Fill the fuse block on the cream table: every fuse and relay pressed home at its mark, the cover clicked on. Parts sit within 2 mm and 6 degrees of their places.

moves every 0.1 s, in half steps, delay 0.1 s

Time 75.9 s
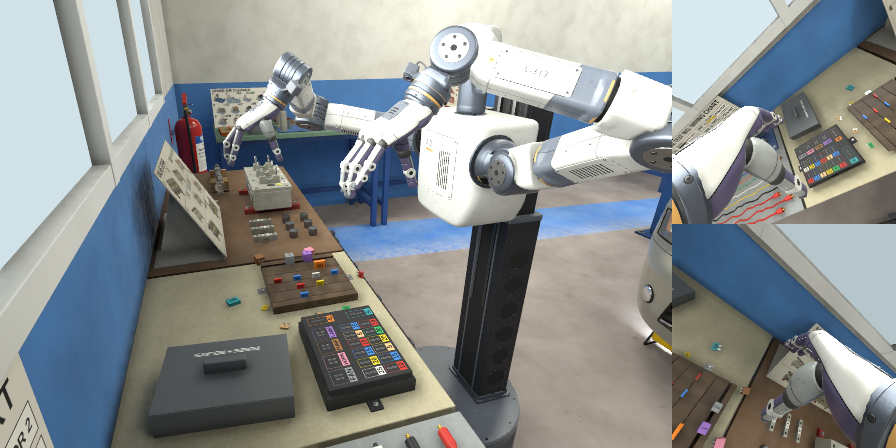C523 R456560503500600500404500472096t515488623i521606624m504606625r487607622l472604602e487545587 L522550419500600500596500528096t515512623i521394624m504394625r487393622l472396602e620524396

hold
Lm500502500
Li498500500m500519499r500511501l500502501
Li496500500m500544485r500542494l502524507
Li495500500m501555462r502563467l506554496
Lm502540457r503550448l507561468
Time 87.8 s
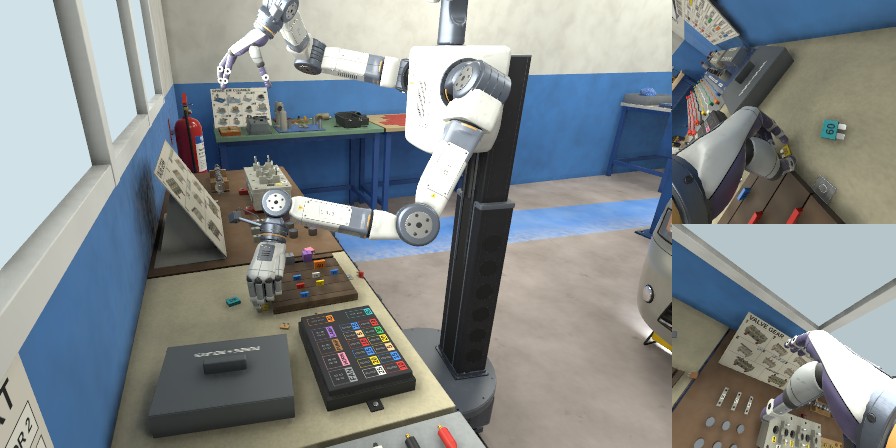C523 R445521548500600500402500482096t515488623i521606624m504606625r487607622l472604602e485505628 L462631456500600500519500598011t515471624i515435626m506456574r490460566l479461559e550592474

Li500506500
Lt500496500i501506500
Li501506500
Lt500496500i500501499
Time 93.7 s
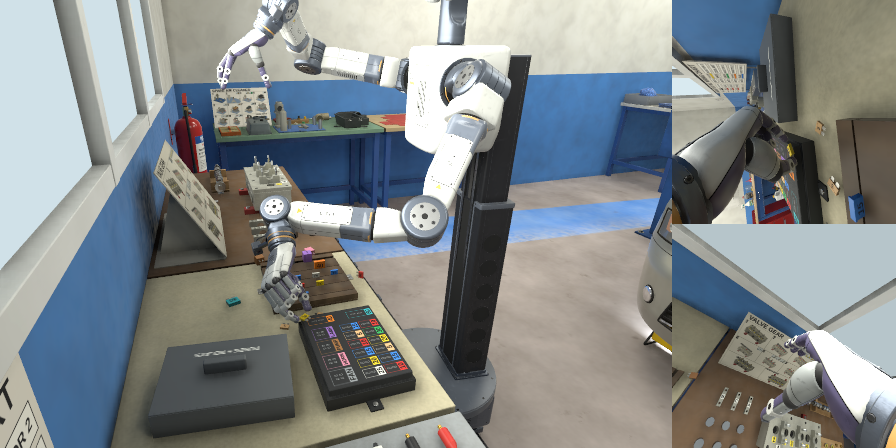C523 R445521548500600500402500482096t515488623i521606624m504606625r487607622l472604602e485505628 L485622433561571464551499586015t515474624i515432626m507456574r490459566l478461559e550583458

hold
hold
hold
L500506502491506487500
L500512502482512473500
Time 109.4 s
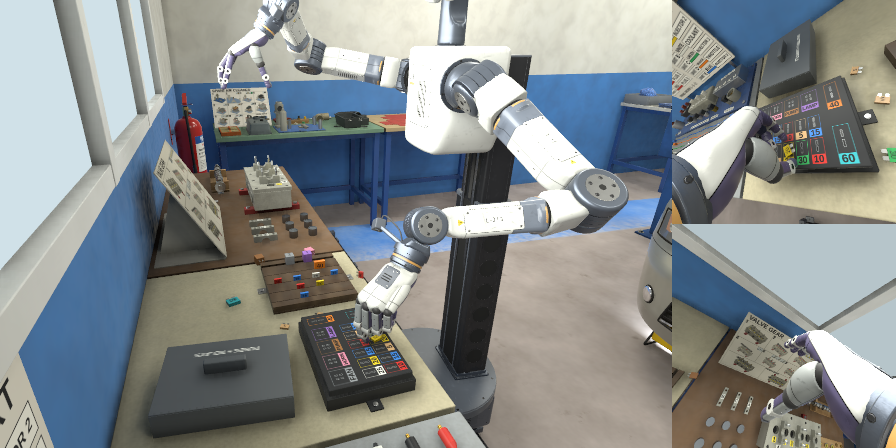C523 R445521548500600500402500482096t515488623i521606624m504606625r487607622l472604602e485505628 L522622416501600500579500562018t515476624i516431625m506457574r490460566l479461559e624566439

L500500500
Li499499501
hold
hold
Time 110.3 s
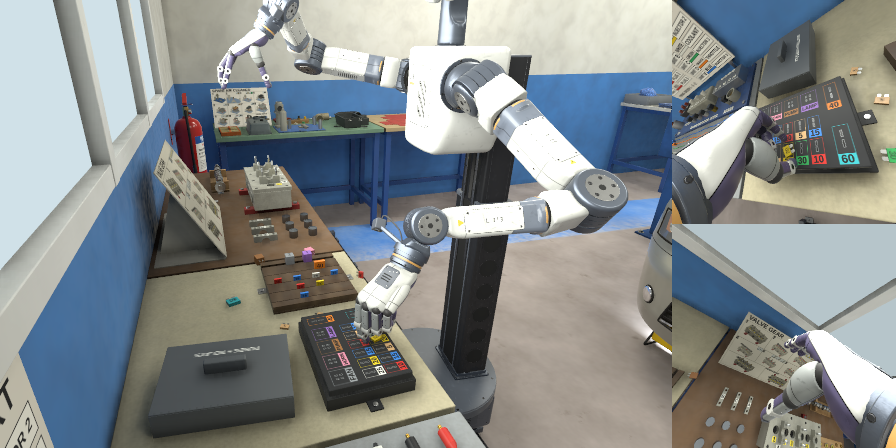C523 R445521548500600500402500482096t515488623i521606624m504606625r487607622l472604602e485505628 L522622416500600500579499562018t515477624i515430626m506457574r490460566l479461559e624565438

hold
L502502500
L500504498
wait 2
Lt500496501i500505500
hold
L502504500t500496500i500506500
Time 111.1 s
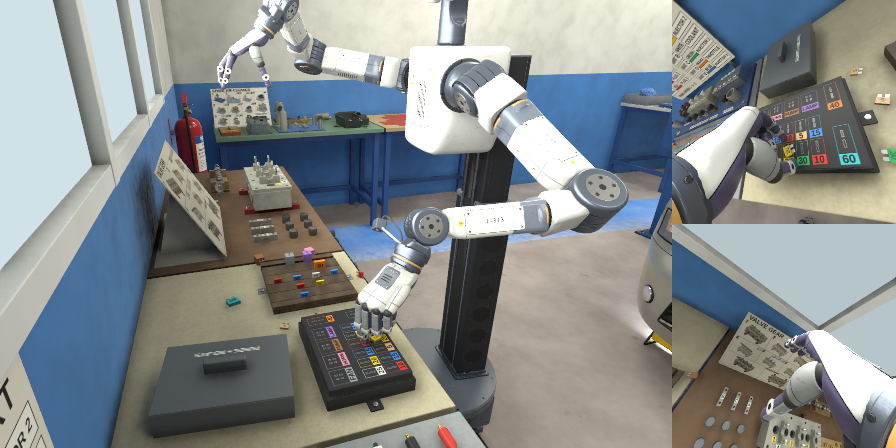C523 R445521548500600500402500482096t515488623i521606624m504606625r487607622l472604602e485505628 L522622415500600500579500562016t515475624i515432626m506457574r490460566l479461559e624565439

Lt500494500i501507500
Li501507500
Lt500496500i501508500
Lt500495500i501508499
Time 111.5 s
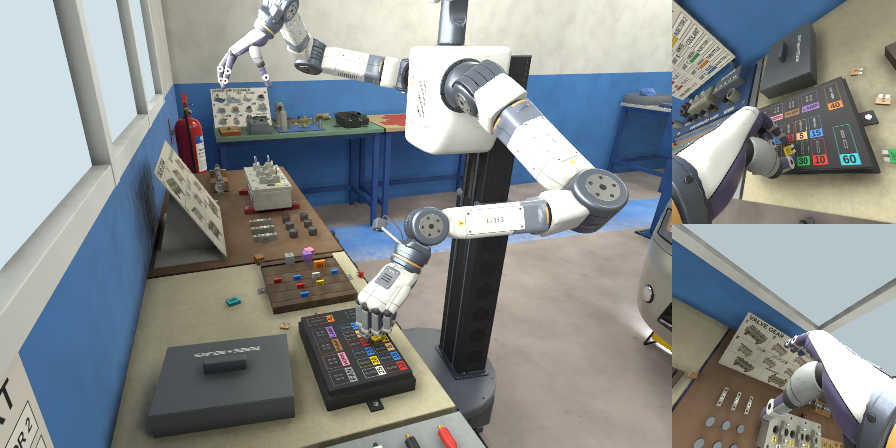C523 R445521548500600500402500482096t515488623i521606624m504606625r487607622l472604602e485505628 L522622415500600500579500562007t515469625i515437626m506457574r490460566l479461559e624565439

Lt500495500
Lt500497499i501506498
Lt500493497i501510497m500500498r500500499l500499499
L502504500500500500500i502511497m500500497r500500497l500500498
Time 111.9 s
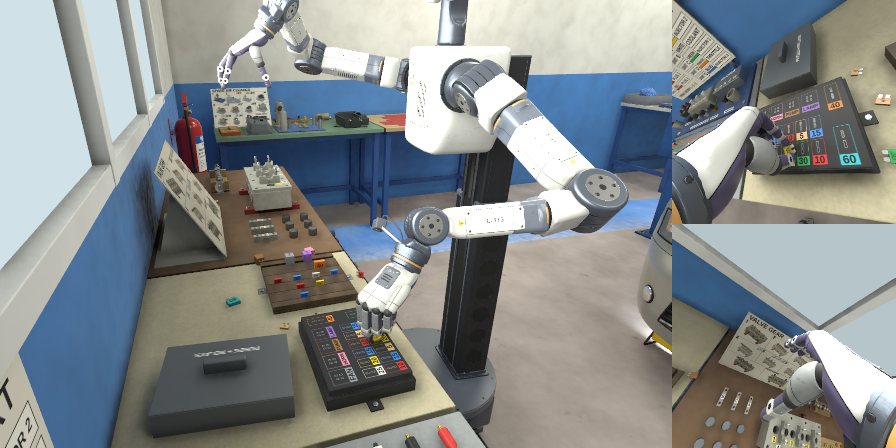C523 R445521548500600500402500482096t515488623i521606624m504606625r487607622l472604602e485505628 L522622415500600500579500562004t515468625i516440626m506457574r490460566l479461559e624565439

Lm500500497l501500497
Lm500500497r500500497l501500497
L501504502t501495499m500500497r500500497
L500502500t501494499i500505498m500500497l500499498
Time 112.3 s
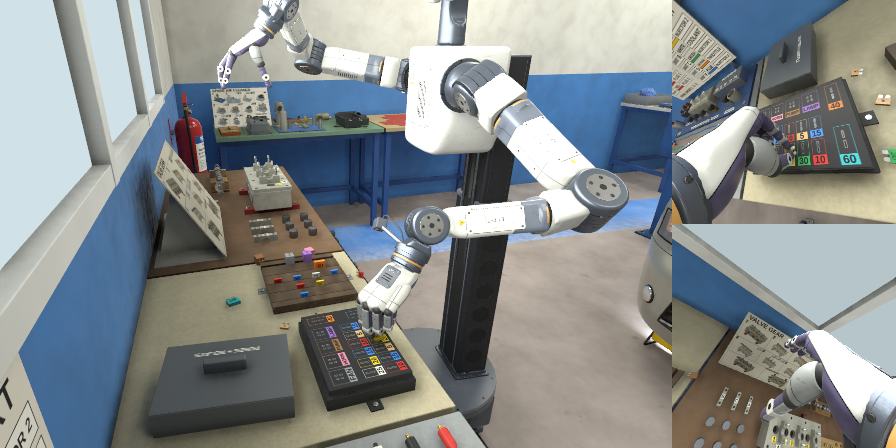C523 R445521548500600500402500482096t515488623i521606624m504606625r487607622l472604602e485505628 L522621415500600500579500562000t515464623i517447625m506457570r490460562l479461556e624565439

L500500500t501493498i501507497m500500497r500499497l500500498
L500498500m500500497l500499498
Lm500500497r500499497l500499498
Lm500500497l500499498
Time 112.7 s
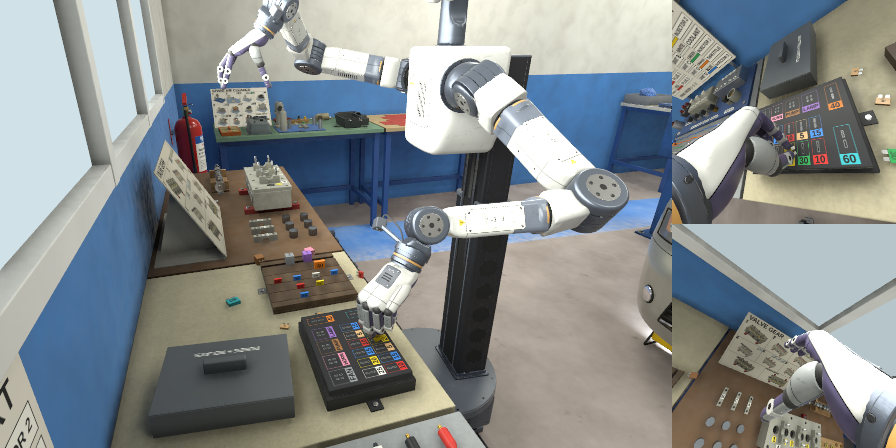C523 R445521548500600500402500482096t515488623i521606624m504606625r487607622l472604602e485505628 L522621415500600500579500562000t515464624i517447624m506456566r490459559l479460554e624565439

Lm500499498r500499498l500499498
hold
hold
L500486500500498500500m500499499r500499499
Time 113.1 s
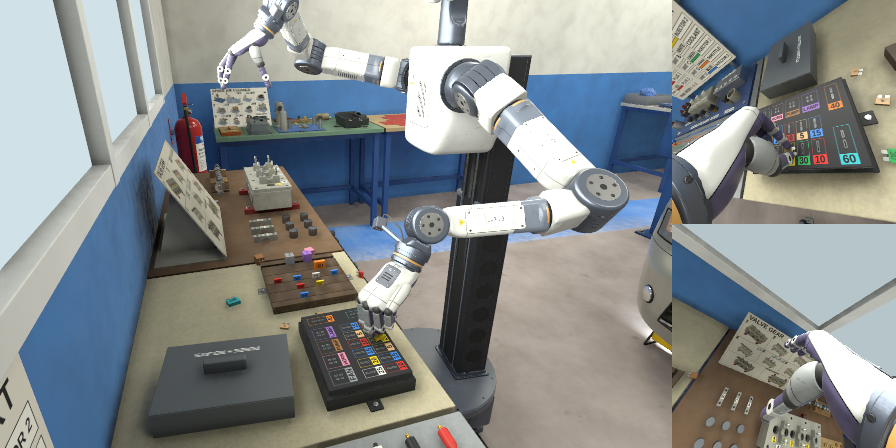C523 R445521548500600500402500482096t515488623i521606624m504606625r487607622l472604602e485505628 L522621415500600500579500562000t515464624i517447624m507455564r490458557l478459551e624565439

L503472497500496500500
L511468480500486500500
L524476460500478500500
L532486442500470500500
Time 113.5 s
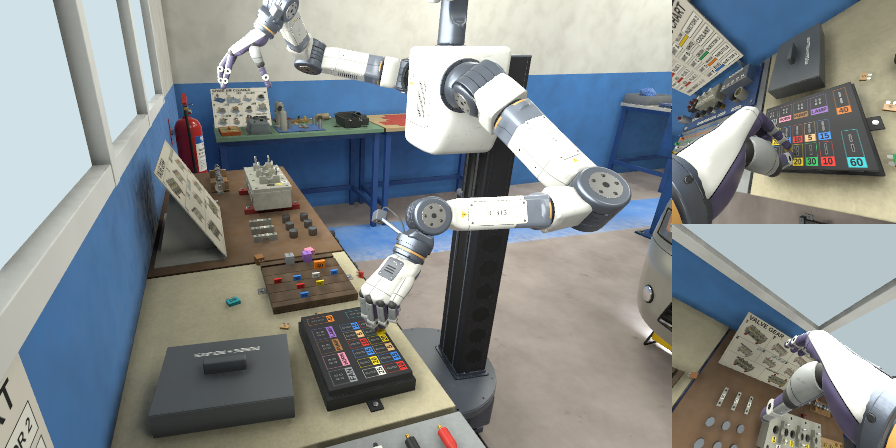C523 R445521548500600500402500482096t515488623i521606624m504606625r487607622l472604602e485505628 L524615412500600500573500569000t515464624i517447624m507455563r490458556l478459551e625565439

L539494433500468500500
L537502433500468498500
L532508444500472498500e501504502
L525516457500476500500e497506503
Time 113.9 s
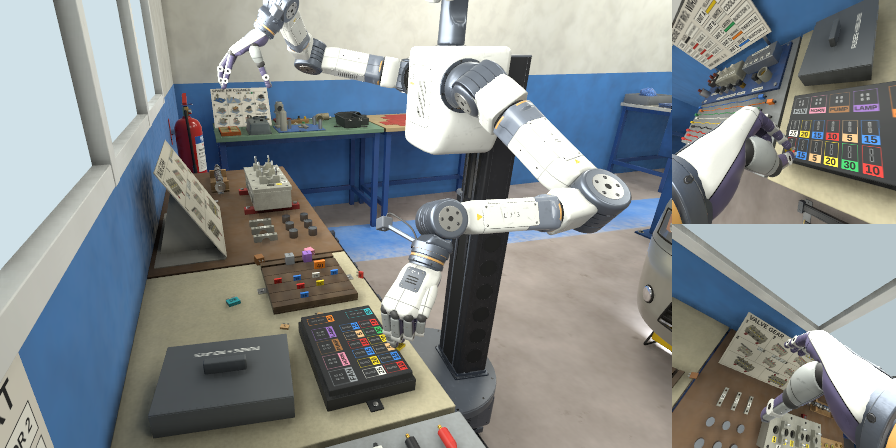C523 R445521548500600500402500482096t515488623i521606624m504606625r487607622l472604602e485505628 L531615398500600501556499583000t515464624i517447624m507455563r490458556l478459551e626566440

L518524469498480500500
L510526484498488500500
L503522495i500506498
L500514500t501496499i500502499m500500502r500500502l500500501
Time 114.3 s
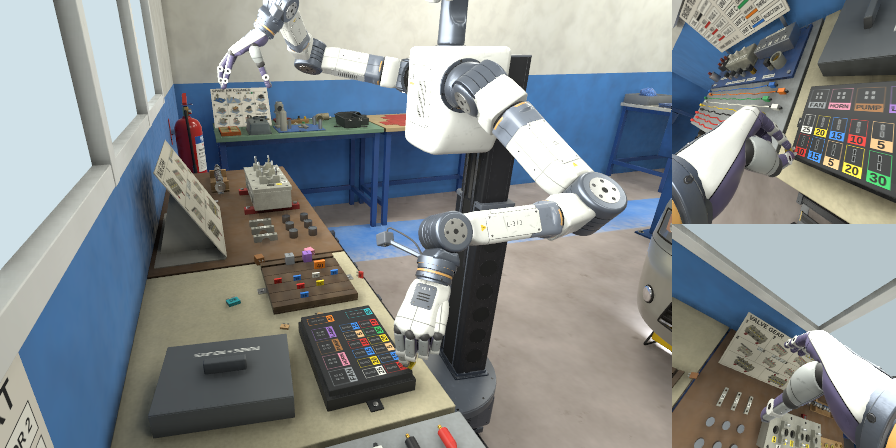C523 R445521548500600500402500482096t515488623i521606624m504606625r487607622l472604602e485505628 L534620394500600500548500588000t515464624i517447624m507455563r490458556l478459551e625568442

Lt501502500i499495500m500501504r500501504l500501503
Lt500506501i498490501m500501506r500501506l500501505
Li498489501m500501508r500501504l501501504
Li499493501
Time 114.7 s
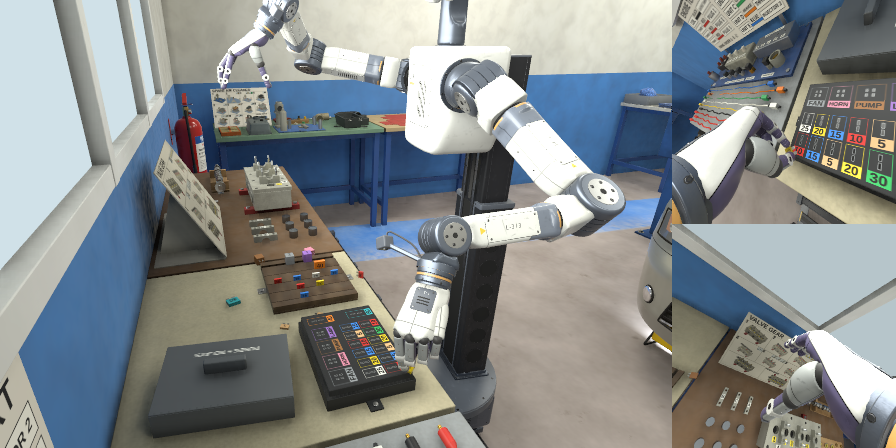C523 R445521548500600500402500482096t515488623i521606624m504606625r487607622l472604602e485505628 L534621394500600500548500588006t515469624i515439625m507456570r490459562l478460556e625569442

Lm500501504r500500502l500500502
Lm500500502l500500502
L500500500501498502500t500504500i500496500r500500502
L505502497510498519500r500500502l500500501
L509506496520498538500
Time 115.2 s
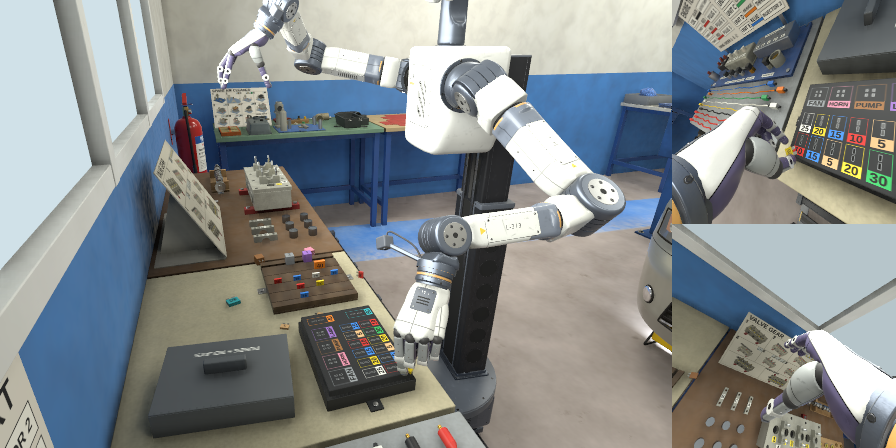C523 R445521548500600500402500482096t515488623i521606624m504606625r487607622l472604602e485505628 L534621394498600501548500588012t515472624i515434625m507456574r490459564l478460558e626569443

L514508495526498547500r500501501l500501501
L514506495526498547500r500501501
L514506495525496549500
L512508495523496549500l501500501
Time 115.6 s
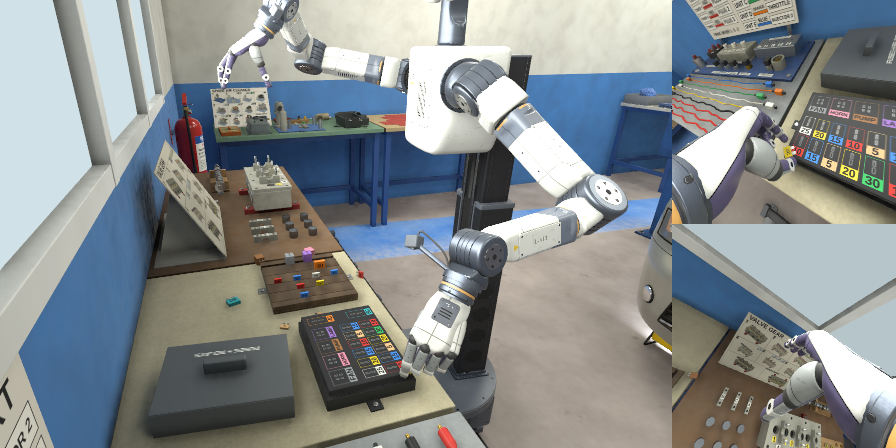C523 R445520548500600500402500482096t515488623i521606624m504606625r487607622l472604602e485505628 L535622394467592519547499588015t515474624i515433625m507456574r490460566l478461559e634571451

L512510495522496546500
L510508494521496542500
L507506496514498528500
L502502499507500514500
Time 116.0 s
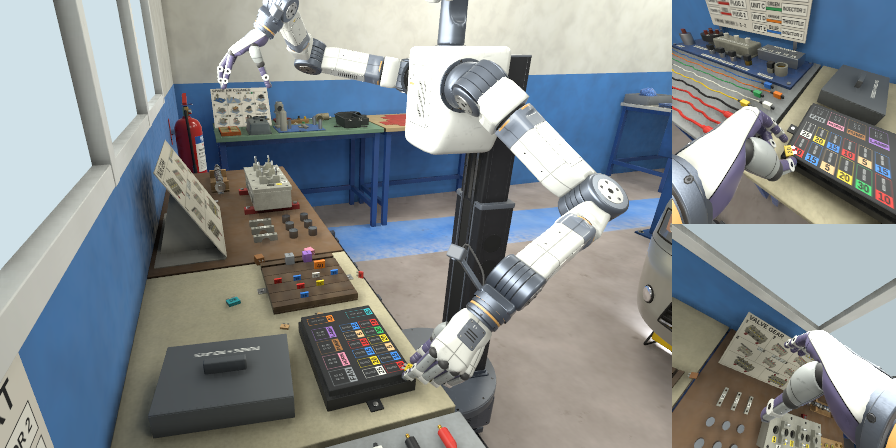C523 R445521548500600500402500482096t515488623i521606624m504606625r487607622l472604602e485505628 L536623393440574530545499589015t515474624i515432625m507456574r490460566l479461560e636574456

L500500500502500507500
hold
hold
hold
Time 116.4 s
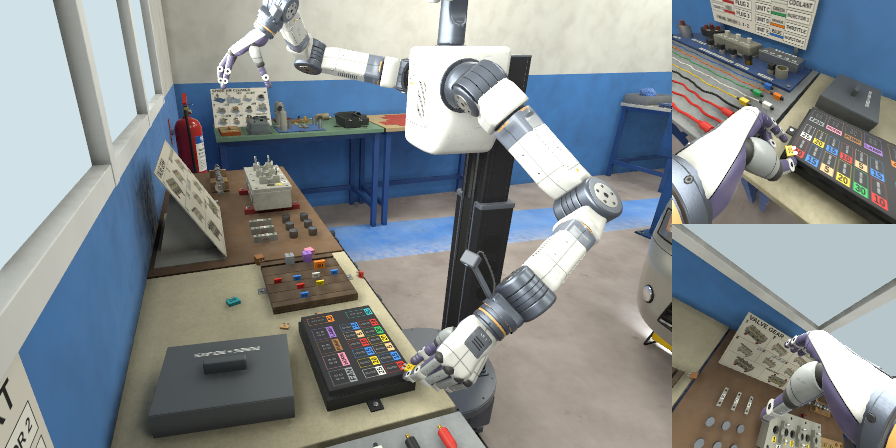C523 R445521548500600500402500482096t515488623i521606624m504606625r487607622l472604602e485505628 L536623393437571532545500589015t515474624i515432625m507456574r490460566l479461560e635575457

hold
L502504500509504514500
L504510499516506528500
L505512497520508536500
L502510499518508535500
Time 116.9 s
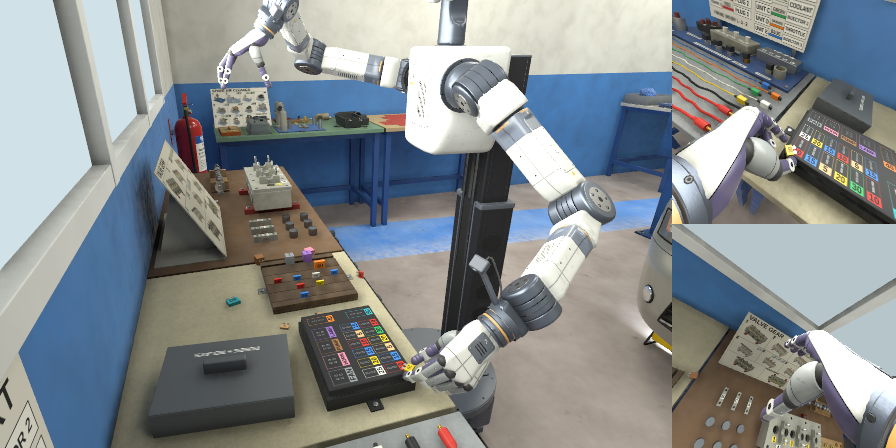C523 R445521548500600500402500482096t515488623i521606624m504606625r487607622l472604602e485505628 L537624393430560538547499588015t515474624i515432625m507456574r490460566l479461560e630582461

L502506499511506523500
L502502500504502509500t500495500i500505500
hold
L500500500t500495500i500505500
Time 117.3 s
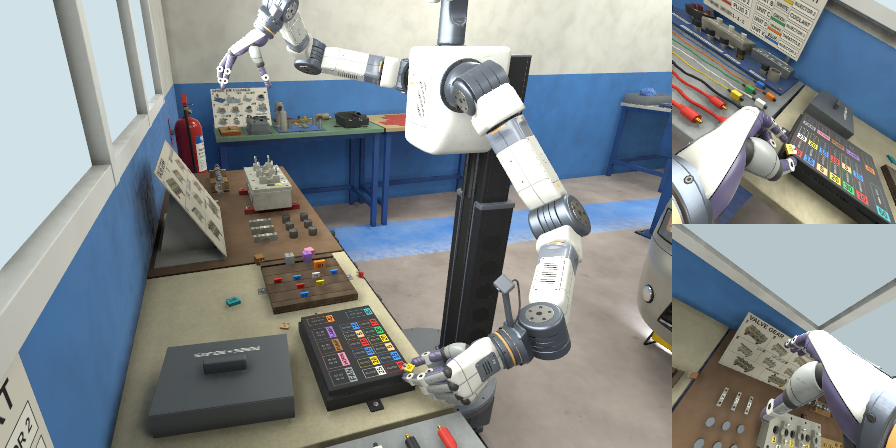C523 R445521548500600500402500482096t515488623i521606624m504606625r487607622l472604602e485505628 L537624393424547545550500586011t515471624i515435626m507456574r490460566l479461560e625586462

Lt500496500i500505500
Lt501500500
Lt501493498i501508498m500500499r500500499l500500499
Lt502484494i503515494m500500497r500500497l500500497
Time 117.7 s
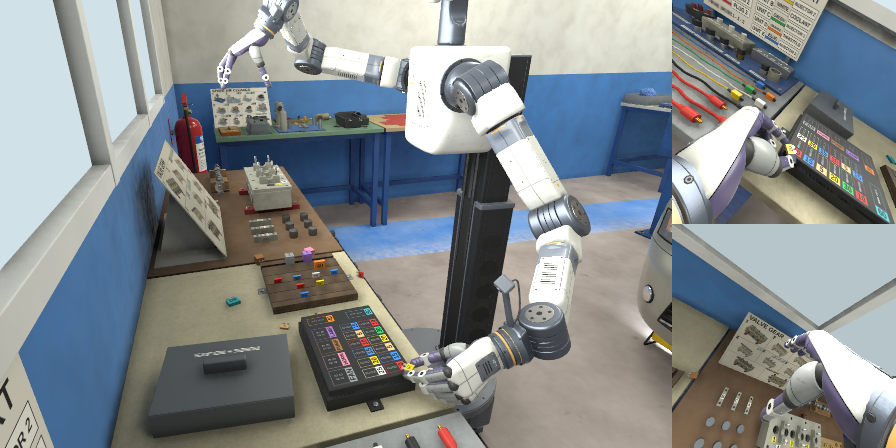C523 R445521548500600500402500482096t515488623i521606624m504606625r487607622l472604602e485505628 L537624393424547545550500586007t515470625i515439626m507456574r490460566l479461560e625586462

Lt502477492i504520492
Lm500500497r500500497l501500497
Li503520492m500500497r500500497l501499498
Lm500500497r500500497l501499498
